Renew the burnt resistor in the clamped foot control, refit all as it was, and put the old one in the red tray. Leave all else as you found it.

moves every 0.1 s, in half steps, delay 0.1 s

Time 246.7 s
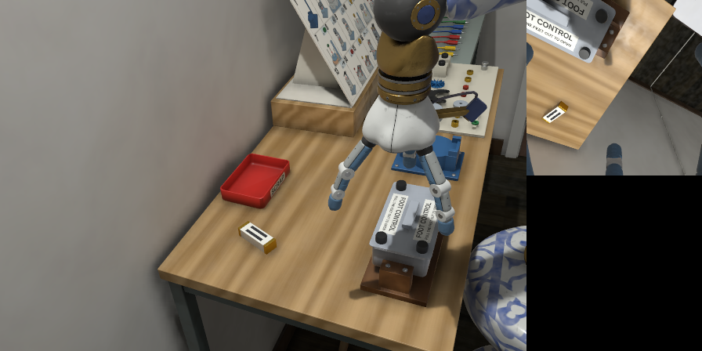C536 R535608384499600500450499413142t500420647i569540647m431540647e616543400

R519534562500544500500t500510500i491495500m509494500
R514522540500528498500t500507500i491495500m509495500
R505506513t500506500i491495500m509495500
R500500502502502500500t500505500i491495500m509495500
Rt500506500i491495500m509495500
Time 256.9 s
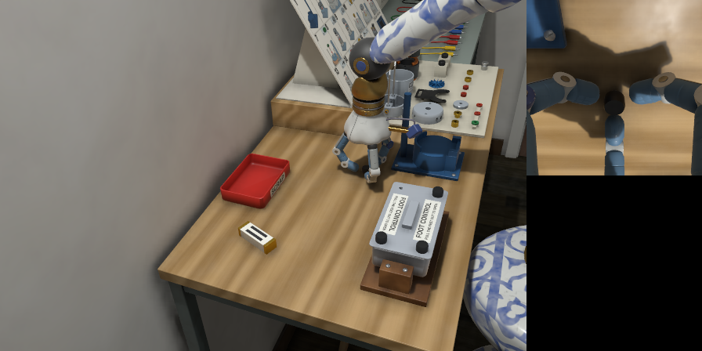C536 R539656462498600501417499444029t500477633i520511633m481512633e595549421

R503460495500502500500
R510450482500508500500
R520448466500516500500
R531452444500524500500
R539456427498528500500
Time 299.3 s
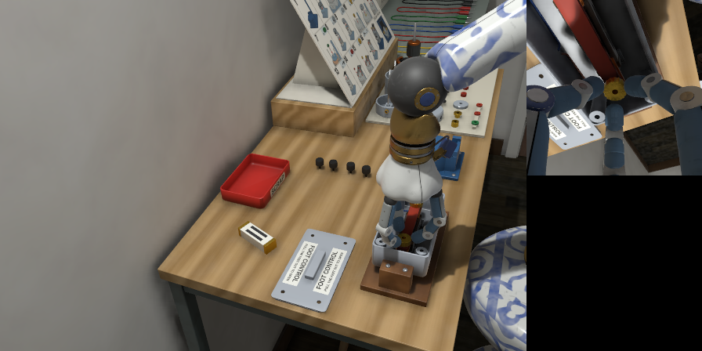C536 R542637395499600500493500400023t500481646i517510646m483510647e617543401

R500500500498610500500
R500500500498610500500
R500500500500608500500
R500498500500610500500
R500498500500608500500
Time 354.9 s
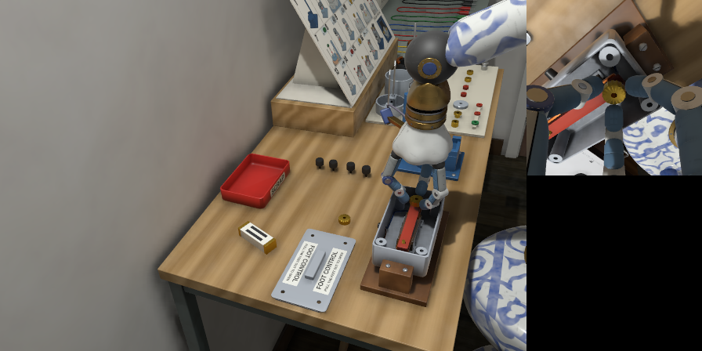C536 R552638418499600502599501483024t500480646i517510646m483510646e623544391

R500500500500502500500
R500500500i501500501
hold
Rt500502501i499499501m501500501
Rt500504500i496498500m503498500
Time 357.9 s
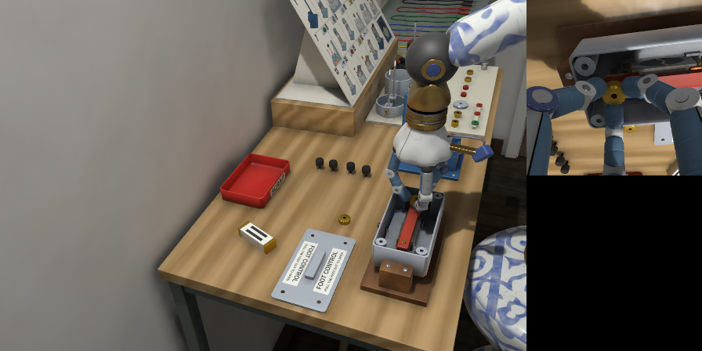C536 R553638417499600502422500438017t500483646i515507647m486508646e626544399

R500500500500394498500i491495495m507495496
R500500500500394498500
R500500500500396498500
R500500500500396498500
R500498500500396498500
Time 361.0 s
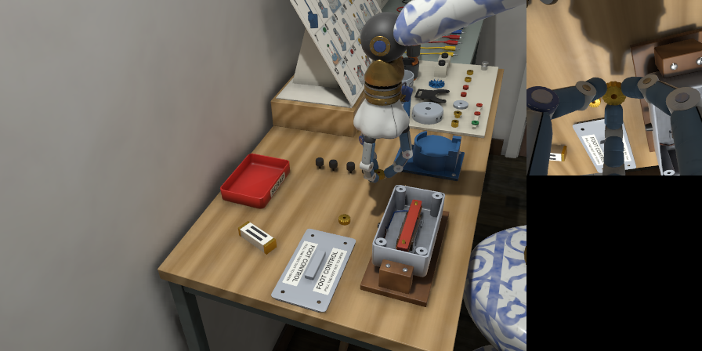C536 R538639439499600500519500402017t500483646i514508646m485508646e603545406

R470560542502586502500
R481552529502568502500
R493542513500546502500
R499534504500524502500
R500524500502508500500
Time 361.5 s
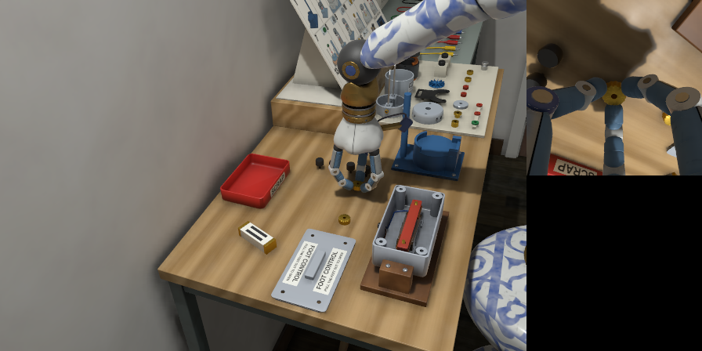C536 R533653448499600500457499410017t500483646i515508646m486508646e591549409

R500512500
hold
hold
Rt500505498i494497497m506496497
Rt500502499i498499499m502499499
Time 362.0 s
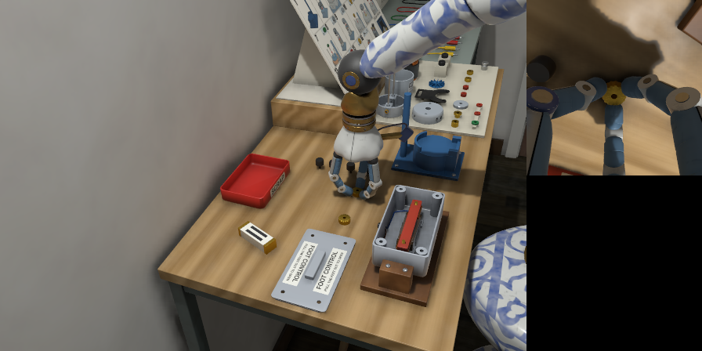C536 R532655448499600501456500410017t500483646i515508646m485508646e590549409

Rt500499500i501500500m499500500
Rt500499500i501501500m499501500
Rt500498500i502501500m499501500
Rt500498500i502501500m498501500
Rt500494500i506503500m495503500
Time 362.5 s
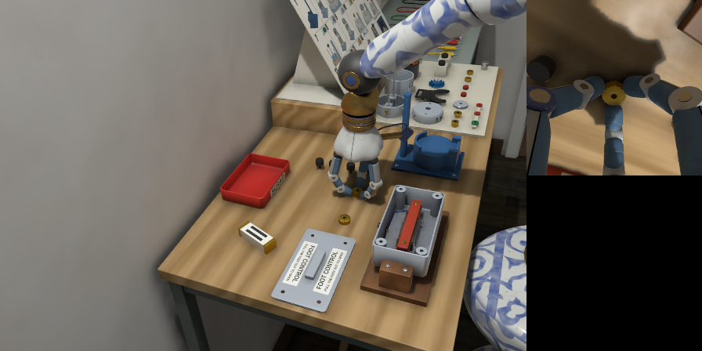C536 R532655448499600501456500410022t500481646i516509646m483509646e590549409

Rt500493500i507504500m494504500
hold
hold
R500496500
R500478498500504500500
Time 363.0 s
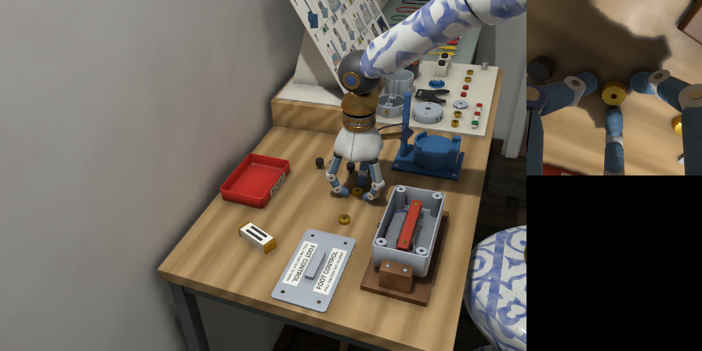C536 R532655448499600501456500410036t500474646i523513646m477513646e590549409

R501458496500514500500
R505438485500538500500
R509428467498562500500
R518434447498576500500
R524446432498582500500
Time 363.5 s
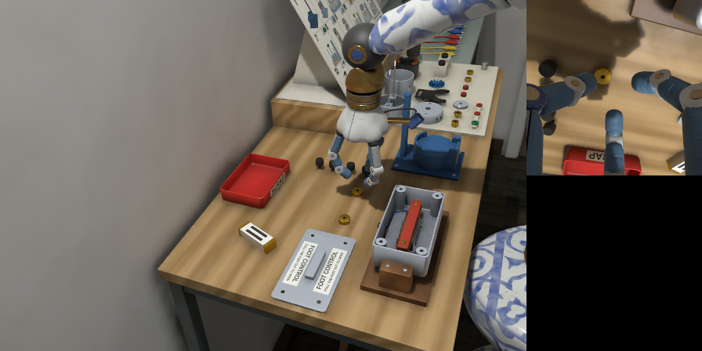C536 R535639440499600500422499437036t500474646i523513646m477513646e602545406

R528460420498582500500
R530472414498580500500
R533482409498582498500
R531492409498580498500
R529506418498574500500
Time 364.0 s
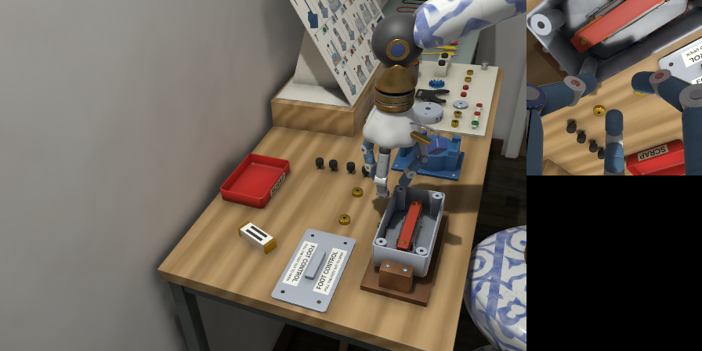C536 R543632417499600501400499510036t500474646i523513646m477513646e619543403

R524516432498564500500
R516528456498542500500
R506538481498520500500
R501536494498508500500
R500528500
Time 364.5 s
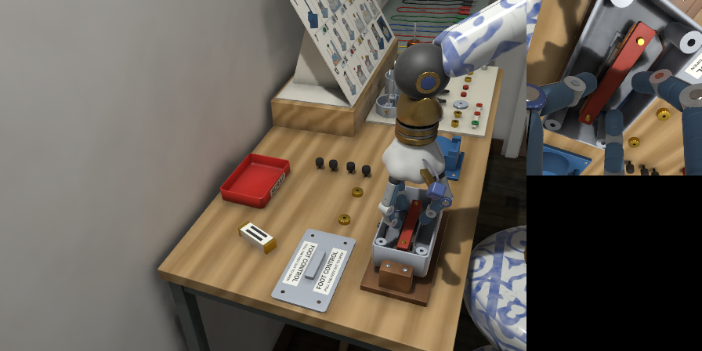C536 R546640407499600500410499543036t500474646i523513646m477513646e621543402

R500516500
hold
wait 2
Rt500505500i496498500m504498500
R500500502t500511500i491495500m509495500
Rt500502499i497499499m503498499
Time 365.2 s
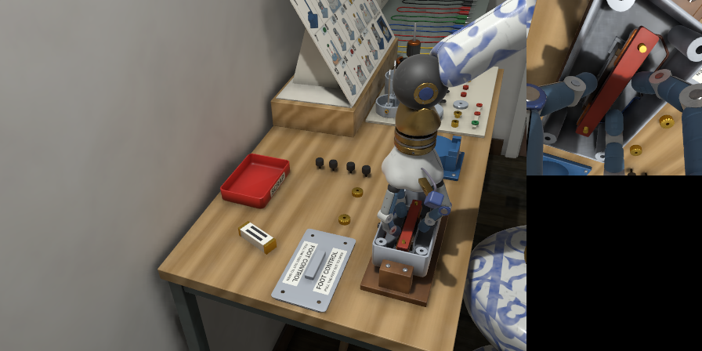C536 R546642406499600500410499543032t500477646i522512646m479512646e619543402

Rt500505498i492496497m508495497
Rt500507497i491495496m509495496
R500498500
Ri495496498m505496498
R500494500t500507497i496496498m504495498
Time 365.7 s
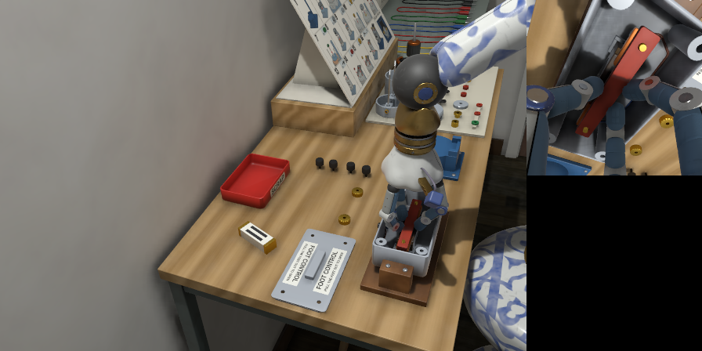C536 R546642407499600500410499543016t500481646i512509644m489509644e619543402

R500492500m503496498
R500488500
R500484500
R502478500
R502474500
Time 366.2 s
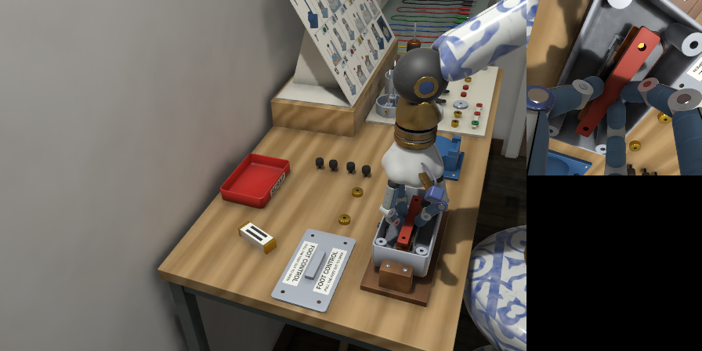C536 R546638407499600500410499543016t500481646i511509644m489509644e622543402

R500474500
R500480500
R500490500
hold
hold
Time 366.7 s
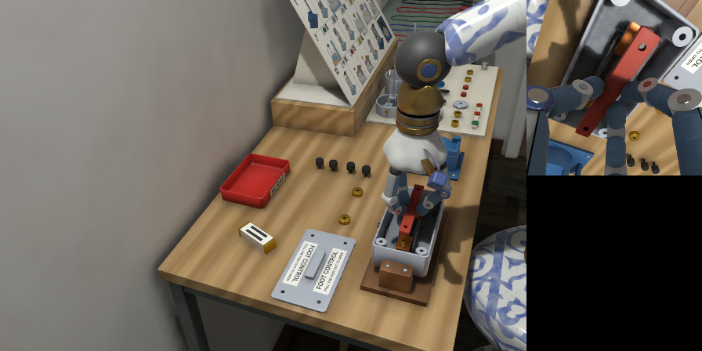C536 R546634407499600500410499543016t500481646i511509644m489509644e623543402

R487490520
R475484539
R459494563498500498500
R449506581499500496500
R443522588
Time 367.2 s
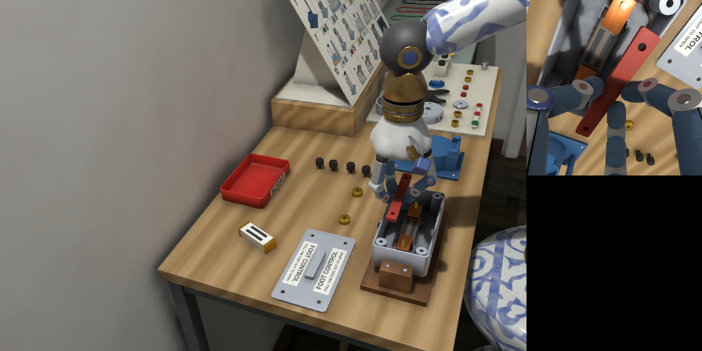C536 R540632417500600499410501543016t500481646i511509644m489509644e612544403

R446536584500500498500
R452556575
R459572563e416524508
R477568540502500500500
R491556514502498498500
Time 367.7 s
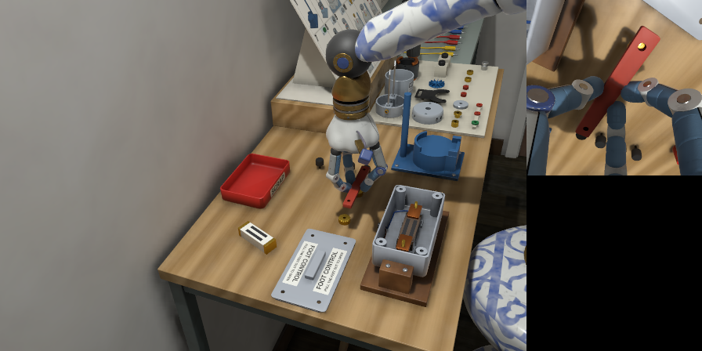C536 R527646438503600498410503543016t500481646i511509644m489509644e590549406

R497542505
R500530502
R502514498
hold
hold
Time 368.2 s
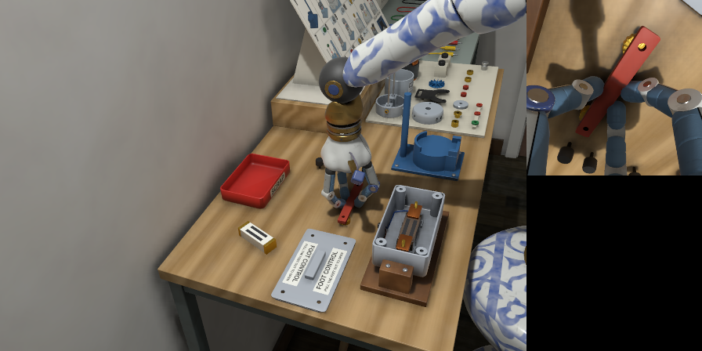C536 R527654439503600499409503542015t500481646i511509644m489509644e586550406

hold
Rt500503499i498498499m501498499
R498500500t500501500i499500500m501500500
Rt500499500i501500500m499500500
R500498500t500498500i502501500m498501500
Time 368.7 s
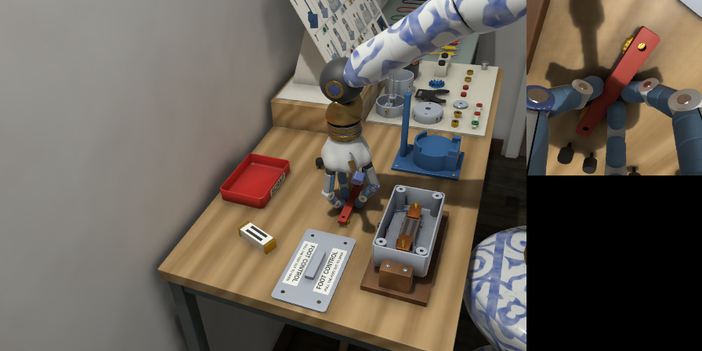C536 R526654439503600499409503542017t500480646i511510644m489510644e586550406

R502482500t500498500i503501500m497501500
R502464500500504500500t500497500i503501500m497501500
R505450497500524500500i504501501m496502501
R510444490502546500500t500498500i505501502m495502502
R524444477502564502500i506501502m494501502
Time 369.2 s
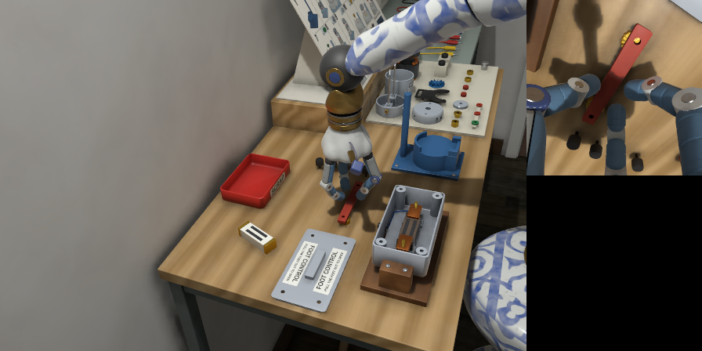C536 R527646438503600499416503554025t500476646i515511644m485511645e592548405

R535446463502576502500t500499500i505501501m495501501
R543452454502580500500i503501501
R549460447500582500500
R551470446500582500500
R554478444500582500500i501500500
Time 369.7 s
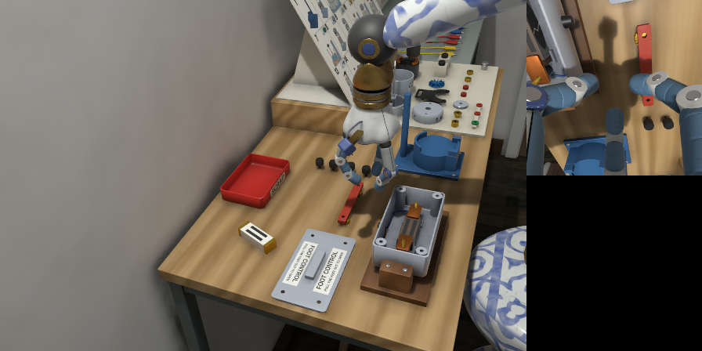C536 R538633426500600499473501596033t500475646i521512646m479513646e613544404

R552490444500580500500m499500500
R548502449500574500500
R535516465500560500500
R519522480498542500500
R508516492498522500500
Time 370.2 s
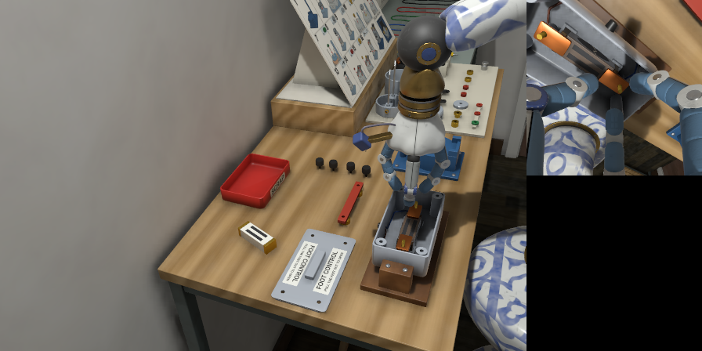C536 R550633413498600500537501593033t500475646i521512646m478513646e627544404

R502506498500508500500
hold
hold
R500502500t500502500i498499500m501499500
R500506500t500505500i496498500m503498500
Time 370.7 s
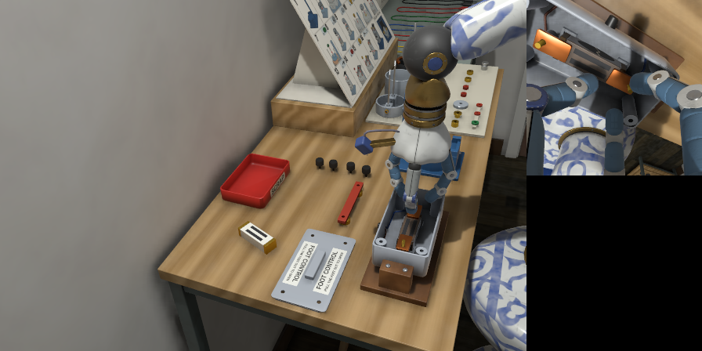C536 R550635413499600500543501590033t500476646i521512646m479513646e627544404

R500510500i496498500
R500512500i496498500m503498500
R500512500i498499500m501499500
R500512500t500506498i492495497m507496497
R500512500t500501500i499499500m501500500
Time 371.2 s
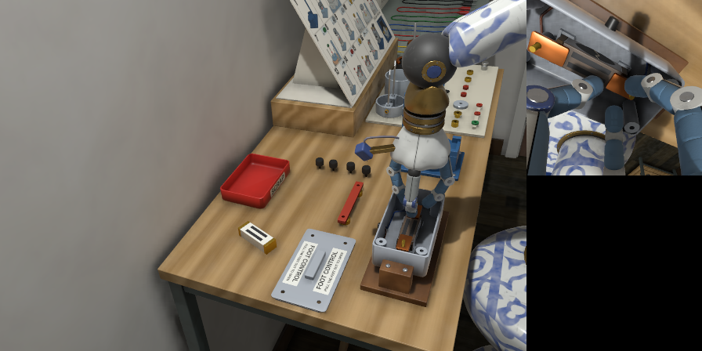C536 R550638413499600499543501590021t500481646i516509646m483510646e625544404

R500512500t500506498i492496496m507496497
R500510500t500498501i503502501m499501502
R500508502
R500506502
R500504500
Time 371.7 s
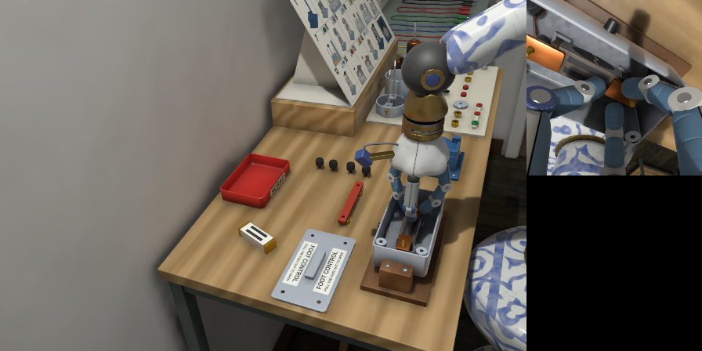C536 R550641413499600499543501590020t500482646i515509646m484509646e624544404

hold
hold
Ri496497500m504497500
Rm505497500
Ri496497500
Ri495498500m506497499
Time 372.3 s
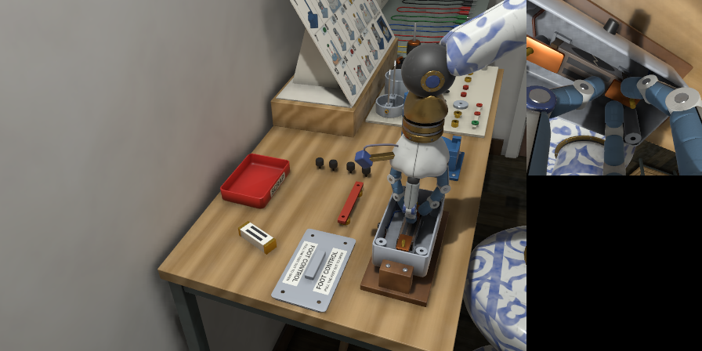C536 R550641413499600500543501590017t500481646i514507647m487507647e624544404

Ri495499500m507497498
Ri494500500m508497497
Ri492500499m507497497
hold
hold
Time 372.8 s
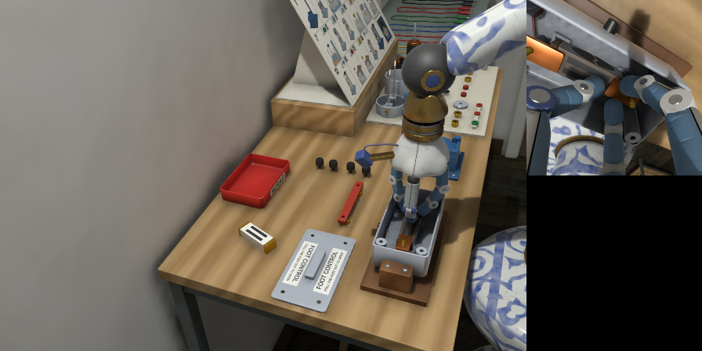C536 R550641413499600500543501590016t500482646i513507649m487506648e624544404

R502504500i492499497
R502504502
R502504502
hold
R502500500
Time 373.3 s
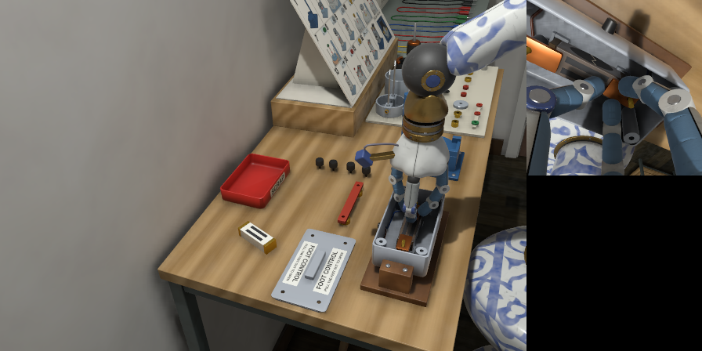C536 R550641413498600500543501590015t500482646i513506648m486505648e624544404

R500498500
R500496500
R500492500
R500490500
R500490500
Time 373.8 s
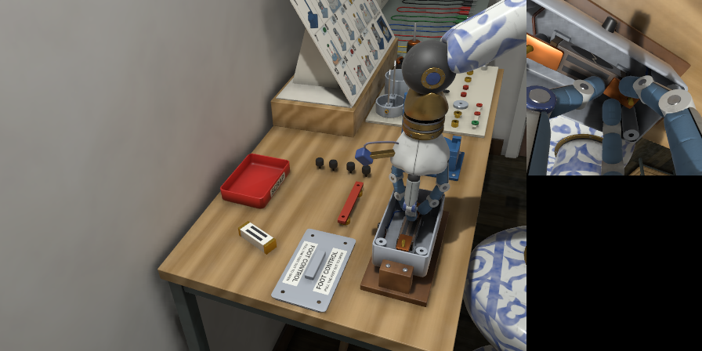C536 R551640413499600500543501590015t500482646i513507649m487505648e625544404

R500492500
R500494500
R500496500
hold
hold
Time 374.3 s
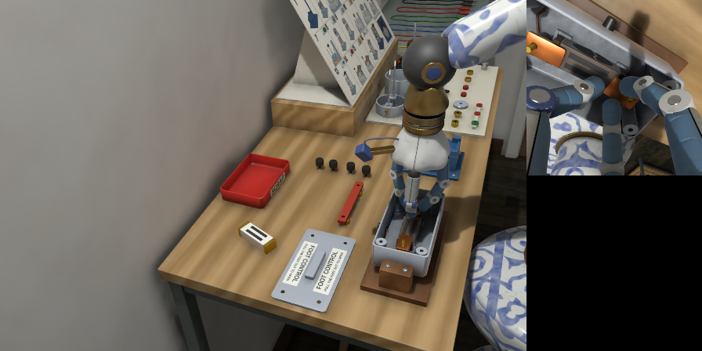C536 R551638413499600500543501590015t500482646i513507649m487505648e626544404

R500482500
R497466503
R483470519500498498500
R465484535500496498500
R447498554500494500500
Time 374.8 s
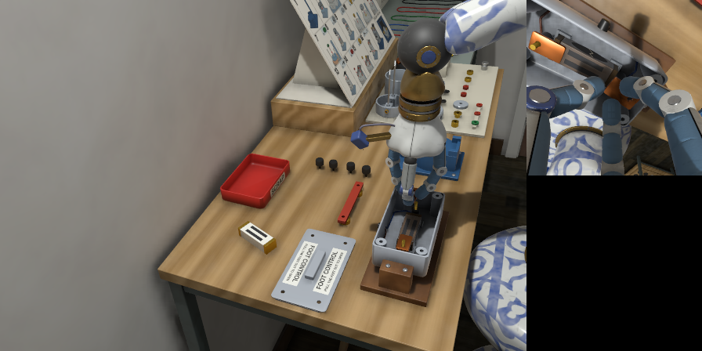C536 R547632417499600500542501591015t500481646i513507649m487504648e623544404

R436508565500492500500
R431516570500494500500
R433524569502494500500
R436532567502492500500
R434538565502492502500
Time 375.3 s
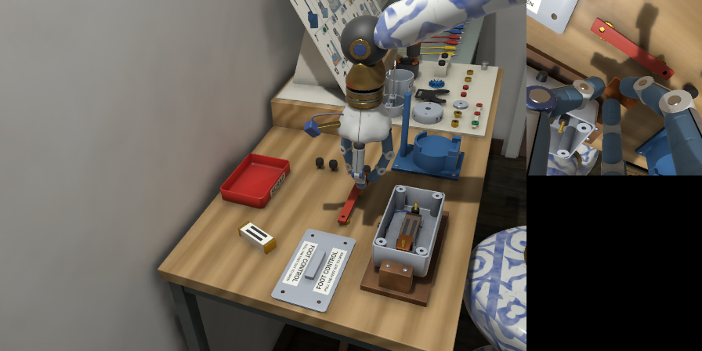C536 R529637436500600500536500593015t500481646i513507649m487504648e598546405

R439548562502494502500
R449556554502494502500
R468554534502494502500
R486546515
R495534505e480510498
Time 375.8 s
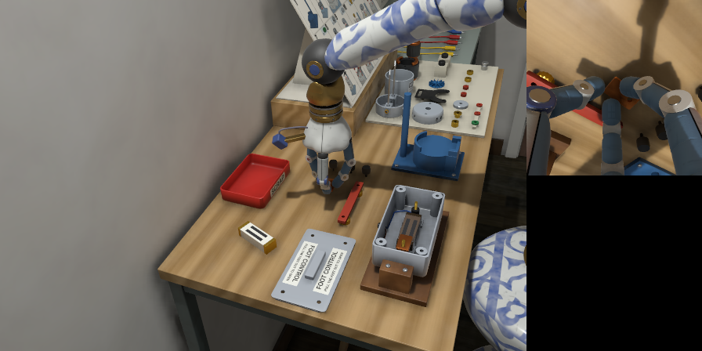C536 R518651448500600500531500595015t500481646i513507649m487504648e580553409

R498524500
R500512498500500500500
R502502500
hold
hold
Ri496499499m504500499
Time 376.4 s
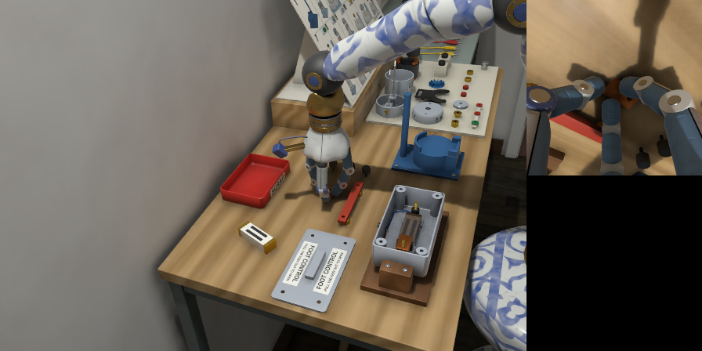C536 R518654448499600500531500595015t500481646i513507649m487504648e579554409

Ri499500500m499500500
Rt500499500i501501500m499501500
R500498500500498500500t500498500i502501500m498501500
R500486498500492500500t500497500i503502500m498502500
R504472493500480500500t500496500i504503500m496503500
R511464480500456500500t500491500i510506498m491507499
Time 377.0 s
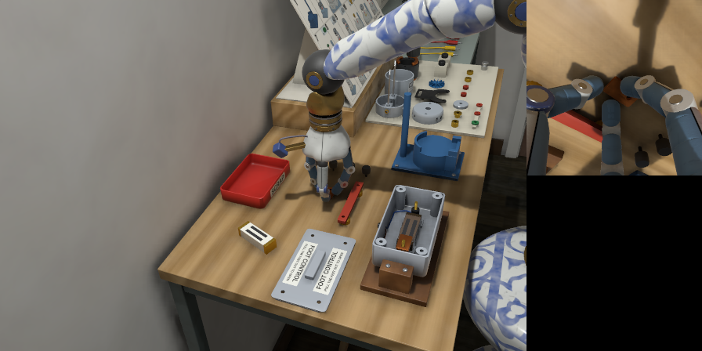C536 R518652448499600500526500597020t500479646i514508649m485505648e581553409

R520462468500430500500t500494500i508505498m493506499
R526464459500416500500t500498500m496505499
R527464453498412498500t500502500i502501500
R528466449498410498500
R528470449498410500500i499500500
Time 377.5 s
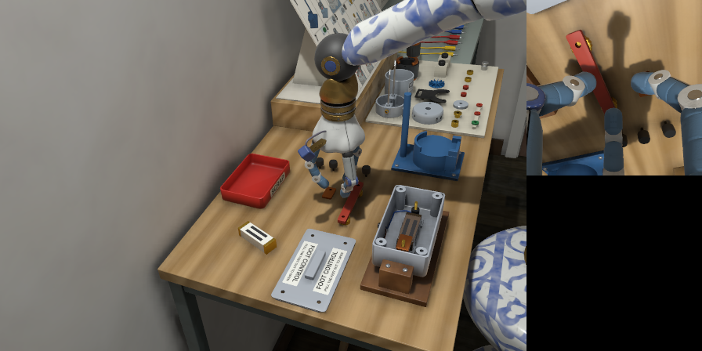C536 R524642437499600500456499590035t500474646i523513647m478512646e594547406

R528472449498410500500
R530472447500410500500
R531474445500410500500
R530476447498410498500
R528478447498410498500
